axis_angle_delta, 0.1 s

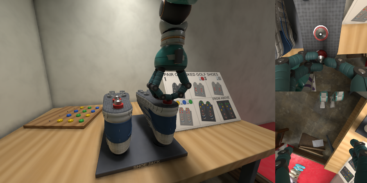R 412 -153 347, 0 0 -100, 1 100 0, 126, tips 0 -75 146, 12 74 147, -12 74 147. L 418 191 179, -1 1 -100, 81 -58 -1, 6, tips 0 14 129, 12 -14 132, -12 -3 127. Base. Head 46 11. Camera 171 66 256, 68 70 -19, 72 -70 0

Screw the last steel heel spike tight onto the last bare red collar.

right position: 0.1 0.1 0.0; rotation: -0.87 0.43 0.24 0.1
left position: 0.1 0.3 0.0; rotation: -0.80 0.29 0.52 0.1; gripper: 0.4; thumb: 0.0 0.1 0.0; index: 0.0 -0.1 0.0; middle: 0.0 -0.1 0.0
base: 0.0 0.0 0.0
